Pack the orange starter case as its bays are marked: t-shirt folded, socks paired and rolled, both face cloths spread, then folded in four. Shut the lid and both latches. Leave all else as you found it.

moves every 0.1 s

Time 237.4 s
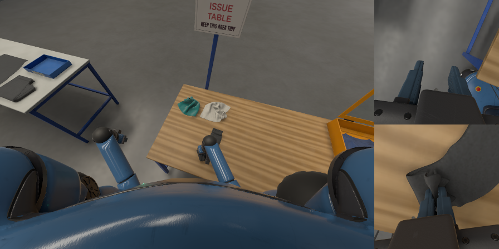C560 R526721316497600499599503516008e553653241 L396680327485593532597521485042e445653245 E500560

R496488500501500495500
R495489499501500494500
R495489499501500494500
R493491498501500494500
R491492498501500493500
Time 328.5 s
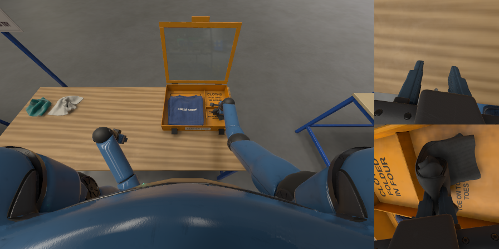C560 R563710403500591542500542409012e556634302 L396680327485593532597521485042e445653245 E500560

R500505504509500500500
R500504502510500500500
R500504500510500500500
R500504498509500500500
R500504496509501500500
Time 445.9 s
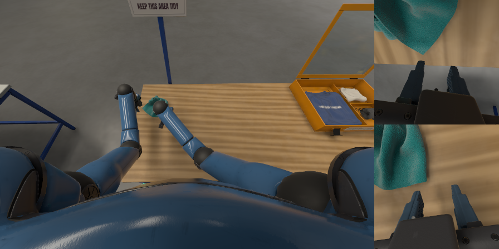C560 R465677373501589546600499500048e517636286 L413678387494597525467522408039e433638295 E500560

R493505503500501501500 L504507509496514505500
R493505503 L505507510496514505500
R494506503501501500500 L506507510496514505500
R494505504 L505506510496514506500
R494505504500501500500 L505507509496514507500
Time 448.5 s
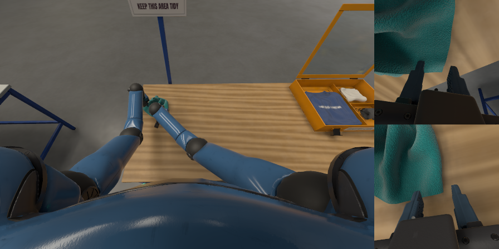C560 R456689380502588547600500496048e509627294 L416691398488597520426505432039e435630307 E500560

R497509506 L498508503502500498500
R497510506 L498509504502501498500
R497509506 L498509503
R498505503 L499504502501500499500
R500501500500499501500
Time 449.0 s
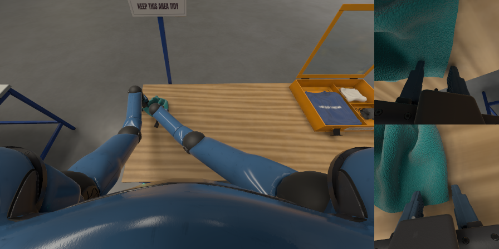C560 R455694383502588547600500496048e505621298 L415696399491597522426509433039e433628308 E500560

hold
hold
hold
hold
hold
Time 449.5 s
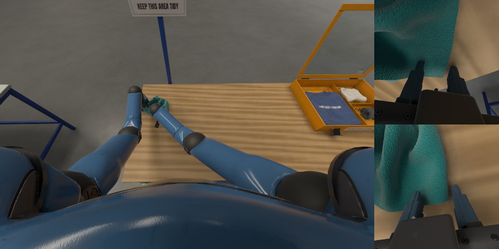C560 R455694383501588547600501497048e506622297 L415696399491597522426509433039e433629308 E500560

L500500500
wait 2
R500501499500500499497
R500502498501501499492
hold
R500500499500500500500
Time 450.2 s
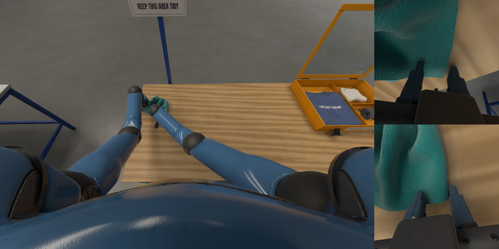C560 R455695382502588548600500496040e506622297 L415696399491597522426509433039e433629308 E500560

hold
hold
R501500500500500500492
hold
hold
hold
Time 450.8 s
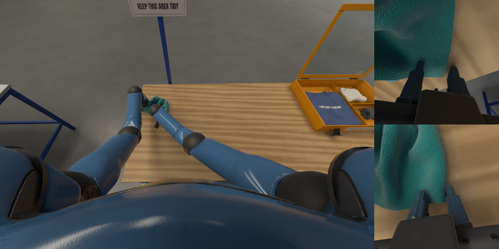C560 R455695382502588547600500496032e506622297 L415696399491597522426509433039e433629308 E500560

R500500500500500500491
hold
hold
hold
R500499500500500500492
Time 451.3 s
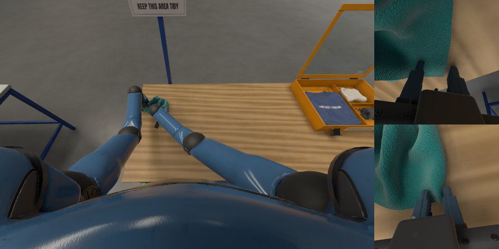C560 R455695382502588547600500496016e506622297 L415696399491597522426509433039e433629308 E500560

hold
hold
hold
R500500500500500500494
hold
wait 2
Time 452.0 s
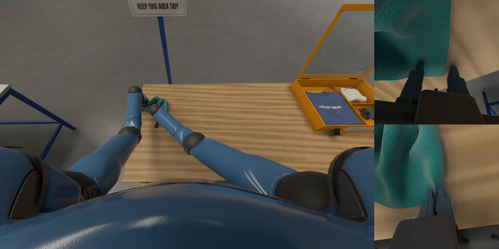C560 R455695383502588547600500496008e506622297 L415696399491597522426509433039e433629308 E500560

R500500499500500500495
hold
hold
hold
hold
L500501500
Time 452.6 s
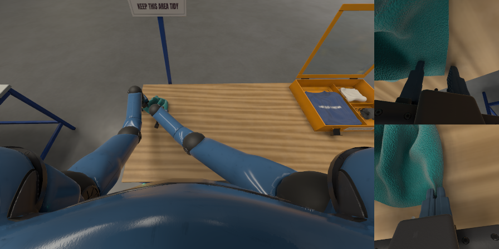C560 R455695382502588547600500496004e506622297 L415696399491597522426509433039e433629308 E500560

L500502500
hold
L500501500
L500501500
L501501500500500500497
L501502501
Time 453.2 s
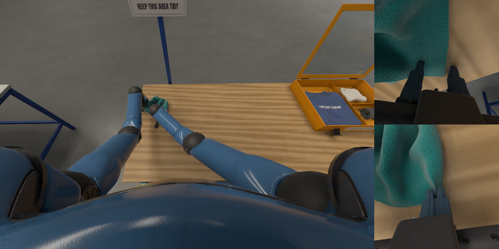C560 R455695383502588547600500496004e506622297 L415697400491597522426509433039e433628308 E500560

L502502501500500500493
hold
L502501502500500500495
L503502502
L502502502500500500496
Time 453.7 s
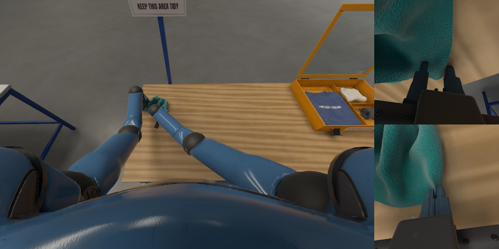C560 R455694383502588547600500496004e506622297 L416697400491597522426508433024e434628309 E500560

L502502501
L502502501500500500496
L502502502
L502503502500500500497
hold
